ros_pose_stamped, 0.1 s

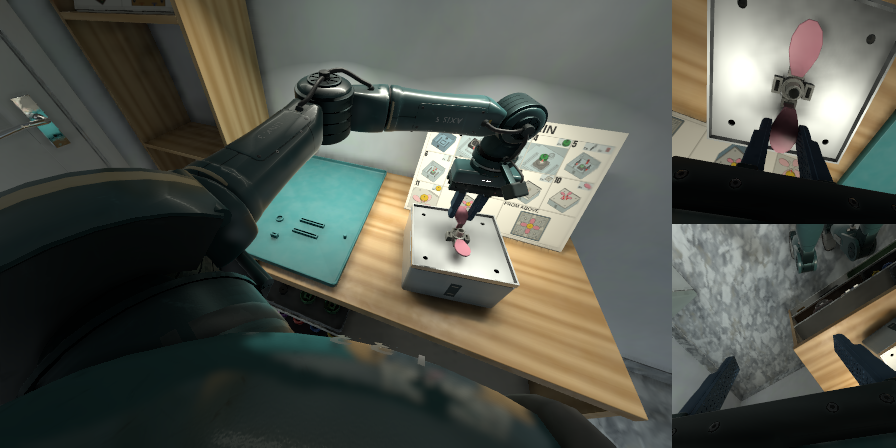R 295 -294 320, 0 0 -100, 0 100 0, 110. L 554 105 139, 3 2 -100, -50 87 0, 29. Base. Head 43 46. Camera 88 56 484, 51 48 -71, 69 -73 0
right_pose: {position: {x: 0.2948, y: -0.2942, z: 0.3204}, orientation: {x: 0.001, y: 1.000, z: 0.000, w: 0.000}}
right_gripper: {position: 0.1100}
left_pose: {position: {x: 0.5544, y: 0.1052, z: 0.1390}, orientation: {x: -0.257, y: 0.966, z: 0.005, w: 0.018}}
left_gripper: {position: 0.0289}
base: {forward: 0.0000, left: 0.0000, turn_left: 0.000}
head: {pan: 0.757, tilt: 0.795}

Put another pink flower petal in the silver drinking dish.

right_pose: {position: {x: 0.2949, y: -0.2941, z: 0.3204}, orientation: {x: 0.001, y: 1.000, z: 0.000, w: 0.000}}
left_pose: {position: {x: 0.5552, y: 0.1059, z: 0.1330}, orientation: {x: -0.258, y: 0.966, z: 0.005, w: 0.018}}
left_gripper: {position: 0.0003}
base: {forward: 0.0000, left: 0.0001, turn_left: 0.000}
